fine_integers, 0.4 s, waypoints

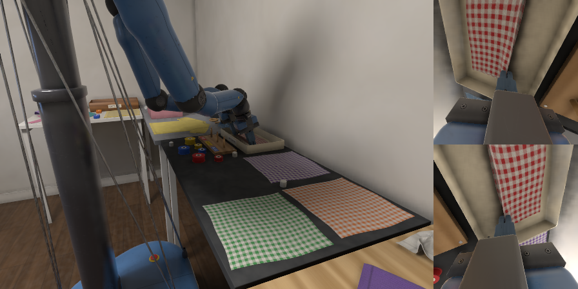R 561 108 797, 34 0 -94, 94 0 34, 2. L 560 301 798, 34 1 -94, -94 -1 -34, 2. Base. Camera 64 -836 1151, 31 89 -32, 94 -33 -1
56116,10791,79652,20285,20340,3550,194,56039,30105,79754,-20402,20218,-3529,190,0,0,0

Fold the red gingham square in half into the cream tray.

56129,10786,79677,20282,20333,3562,1994,56040,30104,79784,-20397,20212,-3533,1990,-54,-53,2
